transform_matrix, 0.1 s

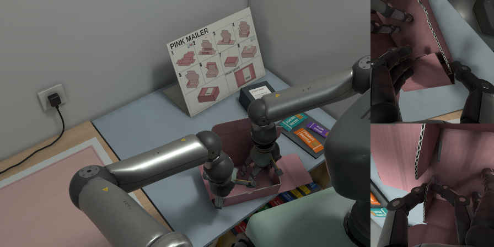R 509 -192 36, 6 -26 -96, -8 96 -26, 0, tips 0 -12 145, 23 84 142, 0 3 144, -23 79 144. L 456 -8 74, 22 -26 -94, -76 56 -34, 66, tips 0 43 145, 23 -41 147, 0 -41 146, -23 -41 147. Base. Camera -78 323 1059, 63 -23 -74, -35 -94 0
right matrix: -0.995 -0.080 0.059 0.509 -0.093 0.962 -0.257 -0.192 -0.036 -0.261 -0.965 0.036; gripper: 0.000; thumb: 0.000 -0.012 0.145; index: 0.023 0.084 0.142; middle: 0.000 0.003 0.144; ring: -0.023 0.079 0.144
left matrix: -0.615 -0.756 0.224 0.456 -0.785 0.563 -0.259 -0.008 0.070 -0.335 -0.939 0.074; gripper: 0.066; thumb: 0.000 0.043 0.145; index: 0.023 -0.041 0.147; middle: 0.000 -0.041 0.146; ring: -0.023 -0.041 0.147
base: 0.000 0.000 0.000

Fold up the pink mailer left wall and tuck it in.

right matrix: -0.994 -0.096 0.048 0.506 -0.106 0.949 -0.298 -0.194 -0.017 -0.301 -0.953 0.026; thumb: 0.000 0.014 0.131; index: 0.023 0.079 0.144; middle: 0.000 -0.030 0.122; ring: -0.023 0.078 0.145
left matrix: -0.597 -0.781 0.187 0.457 -0.802 0.572 -0.173 -0.008 0.029 -0.253 -0.967 0.070; gripper: 0.065; thumb: 0.000 0.042 0.145; middle: 0.000 -0.041 0.147; ring: -0.023 -0.040 0.147
